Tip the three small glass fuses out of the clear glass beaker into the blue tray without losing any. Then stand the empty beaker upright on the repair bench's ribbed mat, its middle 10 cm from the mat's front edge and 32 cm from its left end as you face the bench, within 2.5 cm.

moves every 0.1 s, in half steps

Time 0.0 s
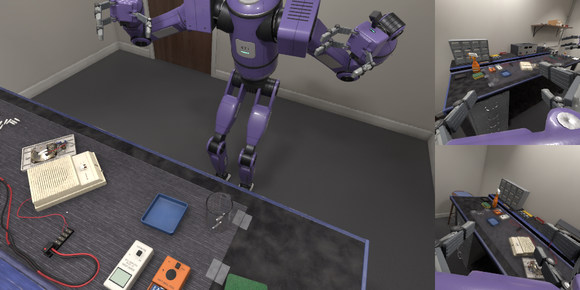C545 R431587456520526405404484475128e413634569 L592591435419522446442477578128e655642521

hold
hold
L498502494501500502500
L496504487501502504500e498508482
L491506480504504505500e497514467
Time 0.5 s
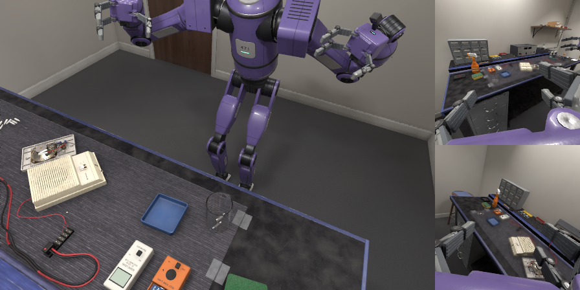C545 R431587456520526405404484475128e413634569 L591591433418521447443475578128e655643519

L486506471505506509500e496516457
L481510462506508511500e495518449
L475512456508508510500e494520439
L468514449510510509500e490522427
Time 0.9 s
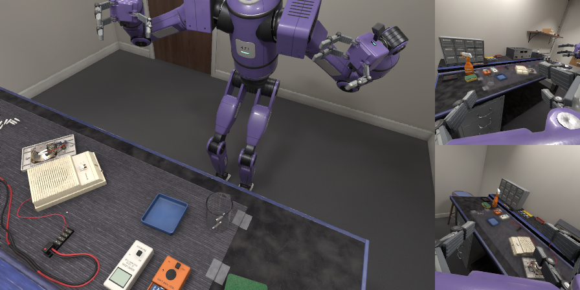C545 R431587456520526405404484476128e413635569 L586594424413517453451467580128e654647507

L458516443510512509500e485520418
L446518438511512507500e481518411
L434520436512512504500e478514404
L425524432513512502500e473508401
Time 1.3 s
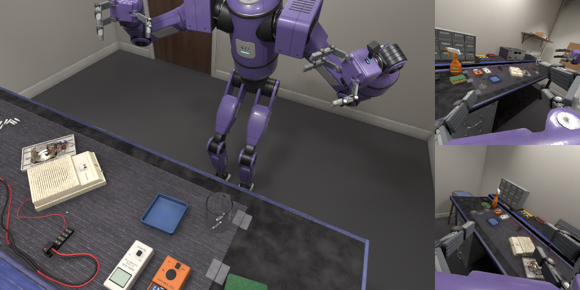C545 R431587456520526405404484476128e413634569 L575597411408515463460458582128e649652487

L418532432514512497500e469502401
L412544432515508489500e466498404
L409556431515502482500e463496409
L408564434514498478500e461492414
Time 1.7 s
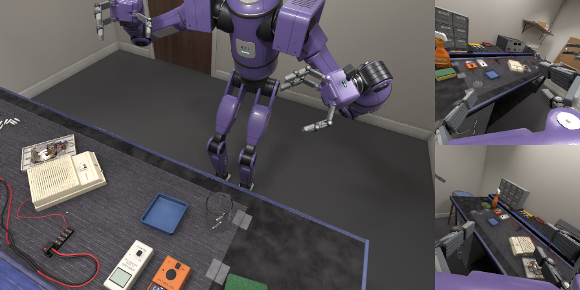C545 R431587456520526405404484476128e413634569 L556607396407525472463451579128e642651465

L409570438513496475500e460488418
L413570443509492472500e459482421
L419566447506490468500e460476425
L428562448502490468500e459472429
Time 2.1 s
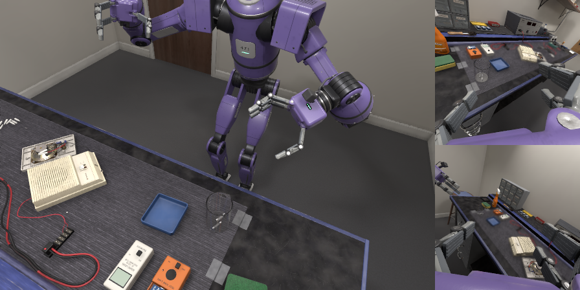C545 R431587456520526405404484476128e413634569 L534624381418549471448456573128e632648447

L437558449500490468500e461470435
L446552453496488470500
L456544456492486471500
L465536457490486472500e470464453
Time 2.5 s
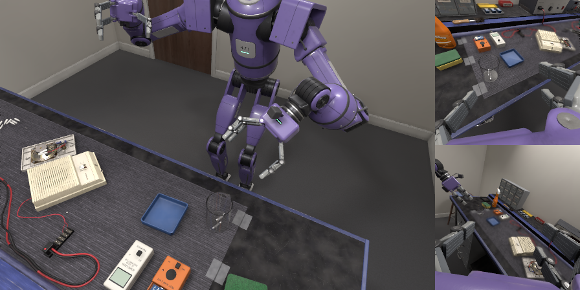C545 R431587456520526405404484476128e413634569 L523634372432564464435470570128e624641433

L473530458489486474500e475464458
L480524460488488477500e478468465
L486520465487488481500e480472471
L492510469489490485500e484474476
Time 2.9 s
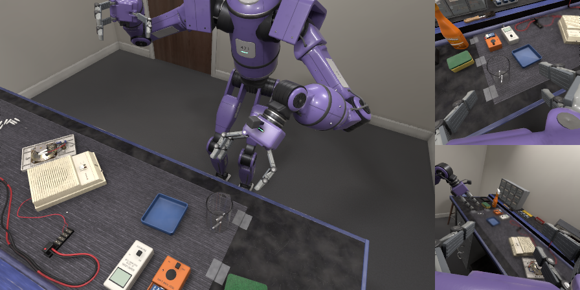C545 R431587456520526405404484476128e413634569 L518640362450571451424490564128e618634425

L496508474489492487500e487480481
L497504480490494491500e489484485
L497504486494494494500e492488490
L499500492496496495500
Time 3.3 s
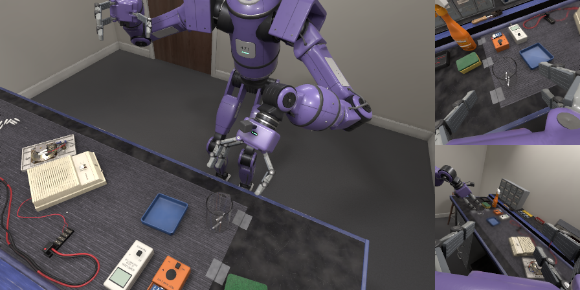C545 R431587456520526405404484476128e413634569 L517641358458571444420500560128e616630422

hold
hold
hold
L493512492500500500476
L485526482
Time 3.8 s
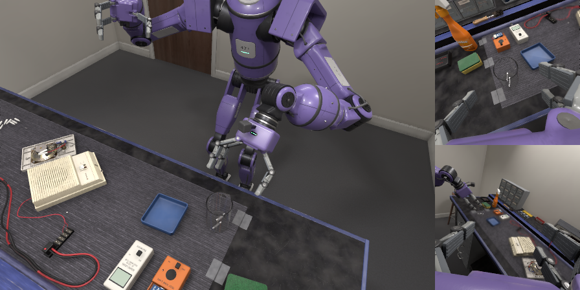C545 R431587456520526405404484475128e413634569 L517642357458572444420500560128e615630421

L477540470
L473548463
L472550461501500502473
L471546463499500503485
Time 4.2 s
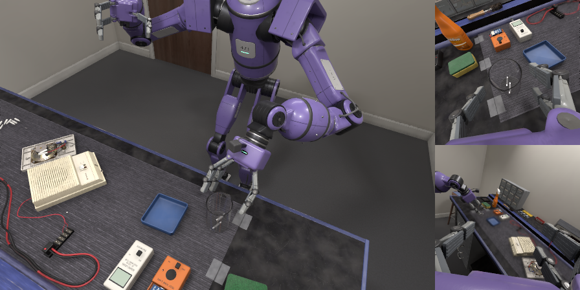C545 R431587456520526405404484476128e413634569 L512651350458572445420500560099e608634420

L476538472498500501500
L484528478
L489520485
L492514490
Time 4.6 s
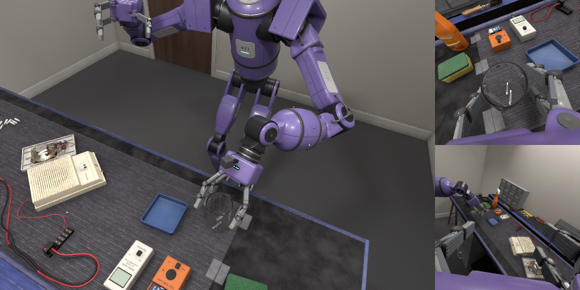C545 R431587456520526405404484476128e413634569 L507658344458572444420500560090e603637420

L496506495
hold
L500500500
L500500500500500500464
L499502498
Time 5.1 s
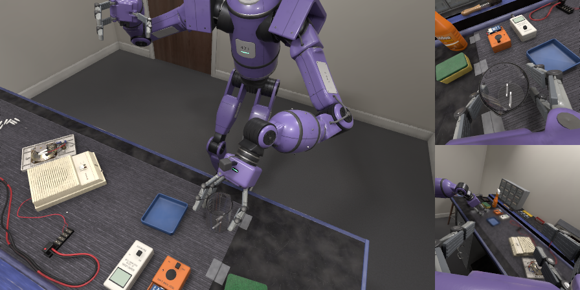C545 R431587456520526405404484475128e413634569 L507660343458572444420500560090e603637420

hold
hold
hold
hold
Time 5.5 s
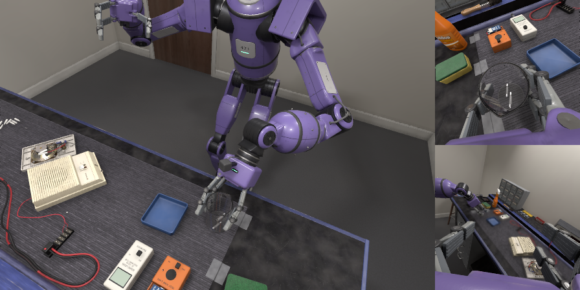C545 R431587456520526405404484475128e413634569 L507660343458572444420500560067e602637420

hold
hold
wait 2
L500488500
L500474500
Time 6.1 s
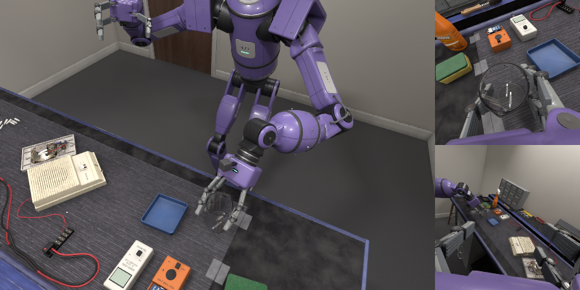C545 R431587456520526405404484475128e413634569 L507659343458572444420500560066e602637419

L500460500
L501456502
L498458501
L500468500
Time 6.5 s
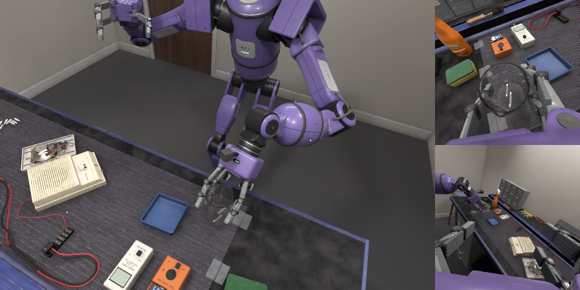C545 R431587456520526405404484475128e413634569 L507650343458572444420500560066e602633417

L500482500
hold
L500500500
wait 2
L500500500499504498500
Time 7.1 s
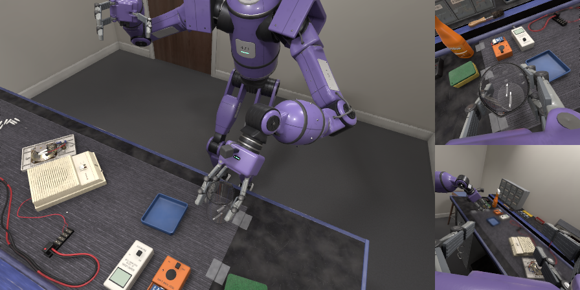C545 R431587456520526405404484475128e413634569 L507648343458572444420500560066e602632417

L500498500496508495500
L498498501492514490500
L494500500489522485500
L489498497483532480500
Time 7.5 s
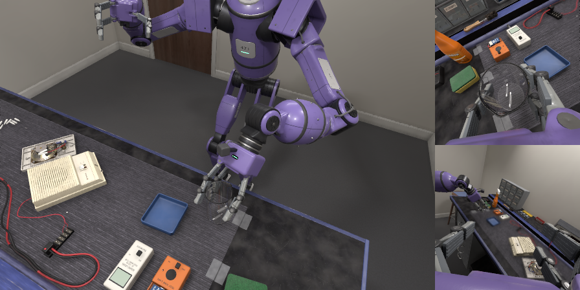C545 R431587456520526405404484475128e413634569 L506648343457572445428510569066e602630416

L482496496479540475500
L470498493475548468500
L459498491471554465500
L449496486469556464500
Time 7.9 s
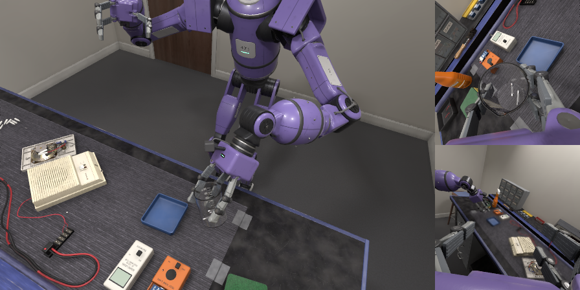C545 R431587456520526405404484476128e413634569 L499648341454572447462538584066e600623412

L440498484467558465500
L436498486465560465500
L434498484465560465500
L431500483465558463500
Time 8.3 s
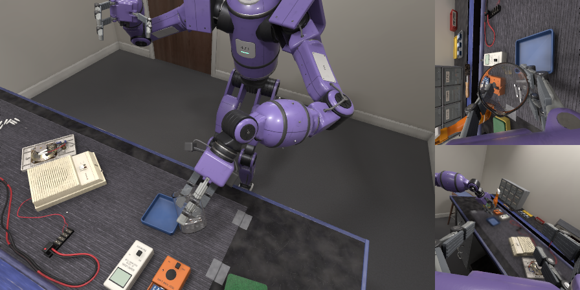C545 R431587456520526405404484476128e413634569 L487648338451572450508561579066e589617408

L432500485463558466500
L437500487463560466500
L445502487463560466500
L452504489462558468500
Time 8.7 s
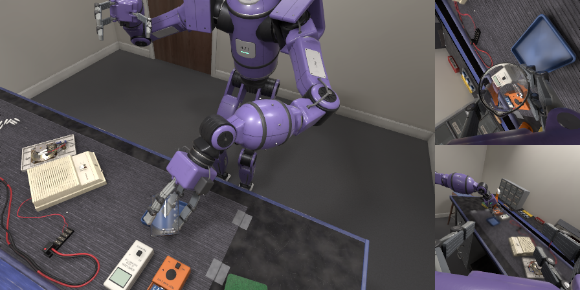C545 R431587456520526405404484476128e413634569 L471648334448572454561569539066e576611405

L461506492462558468500
L473508496465554470500
L483510499466552473500
L487510504465548476500
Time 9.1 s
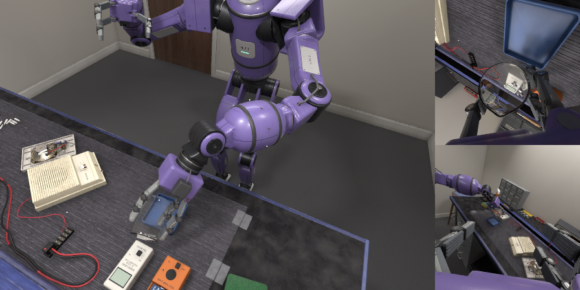C545 R431587456520526405404484476128e413634569 L465650333445571456582556489066e570608405

L487508511468544479500
L485508513471540482500
L487508513472536486500
L490510514473530490500
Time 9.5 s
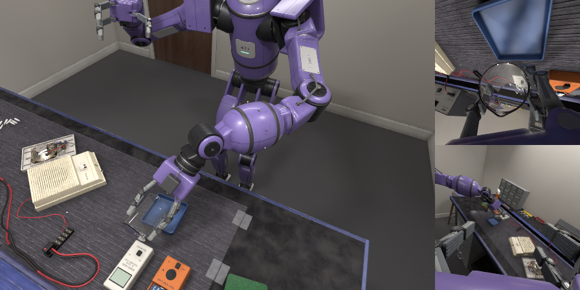C545 R431587456520526405404484475128e413634569 L461652335441569457579537451066e570608405

L492510513474528492500
L493508511475526494500
L495504510475522496500
L496504512478518497500
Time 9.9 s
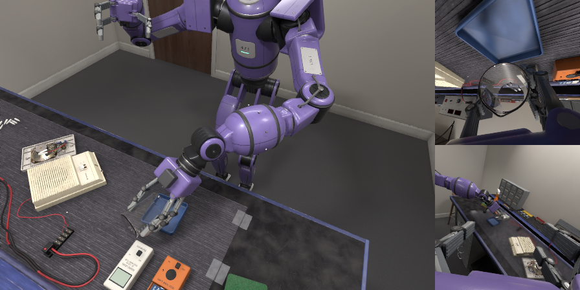C545 R431587456520526405404484475128e413634569 L460654338436563456569521431066e573610405

L499506509478516499500
L499506509478516503500
L501504508477514508500
L503500508476510510500
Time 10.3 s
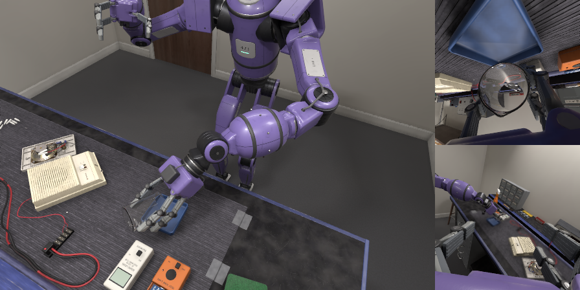C545 R431587456520526405404484475128e413634569 L459655340431556454561510421066e578613406

L505496509477508514500
L505494509481506519500
L506494506484502522500
L506494506486500522500
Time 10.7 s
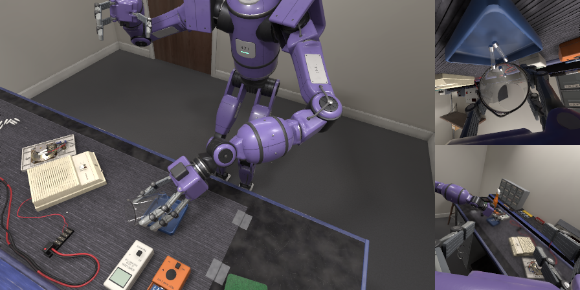C545 R431587456520526405404484475128e413634569 L461654341422537450556504417066e584622409

L506496504489500516500
L503496503493500511500
L502498499
L500500500500498500500
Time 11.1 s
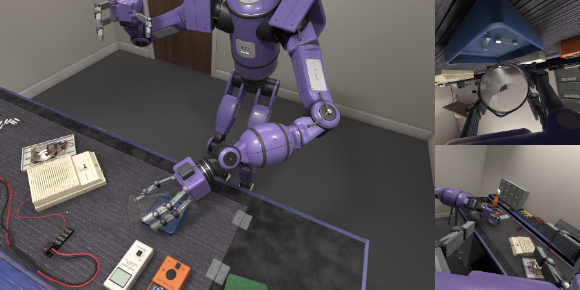C545 R431587456520526405404484475128e413634569 L462653342419527448555504417066e586630412

hold
hold
L500498500503500501500
L500496500509498503500
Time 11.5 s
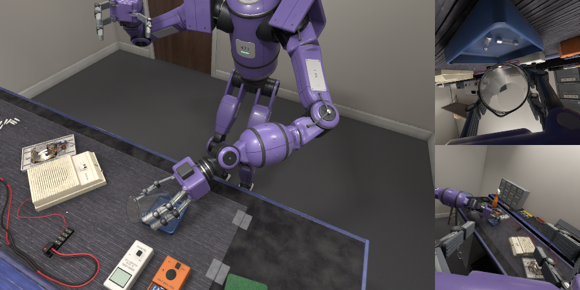C545 R431587456520526405404484475128e413634569 L461653342420528447556505417066e586630413

L502494499516496505500
L500490500524494509500
L498486501535490511500
L499484503542486513500
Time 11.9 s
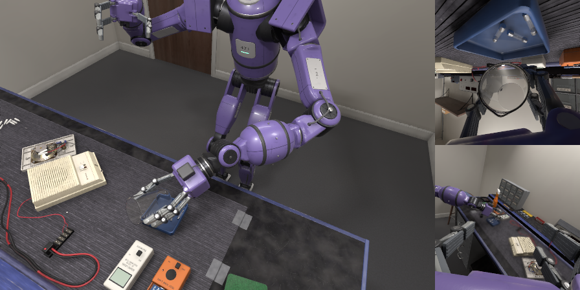C545 R431587456520526405404484475128e413634569 L462652342420532449559520422066e586628411

L497484505552482516500
L494482508559478520500
L492482513564474521500
L491488518564470521500
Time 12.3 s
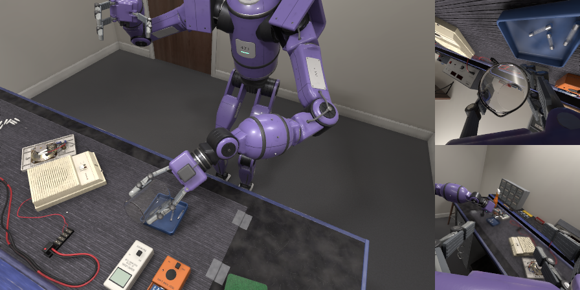C545 R431587456520526405404484475128e413634569 L461647344423544453564562454066e583627411

L488494521564466521500
L484498522564464521500
L483500525564464521500
L484502528562462521500e460526513
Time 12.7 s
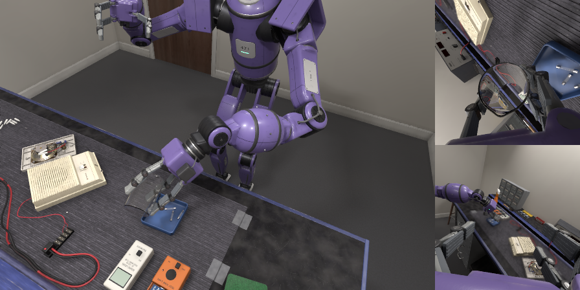C545 R431587456520526405404484475128e413634569 L458647348427553457558581501066e576632412

L483504531561458520500
L481506532561456518500
L479508530559456518500
L479508532557454519500
